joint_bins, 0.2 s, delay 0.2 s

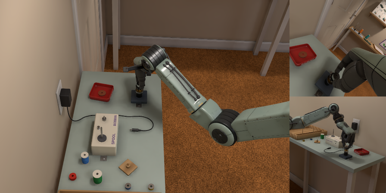R joints 13 36 81 -23 -87 36, 746 -214 93, 1 1 -100, 59 -80 0, 8, tips 14 37 149, 22 75 150, 8 53 76, -14 50 68. Torso joints 597. Camera 303 714 1051, 29 -64 -71, -89 -45 5

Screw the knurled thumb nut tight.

123 146 93 114 110 182 0 128 128 128 128 128 128 128 128 128 128 128 128 128
